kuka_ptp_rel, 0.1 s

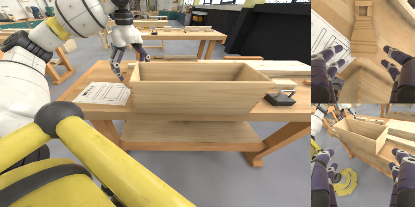R joints 69 53 -13 118 -63 91 -86, 540 -278 256, 21 81 -55, 93 -34 -15, 202, tips 29 -117 235, 29 116 235, -29 116 235, -29 -116 235. L joints 114 63 -84 106 -72 112 27, 592 498 83, 0 0 -100, 94 -35 0, 144, tips 29 85 234, 29 -85 234, -29 -85 234, -29 85 234. Torso joints 376. Camera 156 44 383, 61 39 -69, 54 -84 0

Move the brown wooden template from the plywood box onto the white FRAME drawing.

R: PTP_REL {A1 -0.06, A2 0.05, A3 0.08, A4 0.02, A5 0.05, A6 -0.01, A7 -0.03}
L: PTP_REL {A1 -0.78, A2 0.33, A3 -0.13, A4 0.72, A5 -0.53, A6 -0.77, A7 0.40}
L: GRIP(144.8)
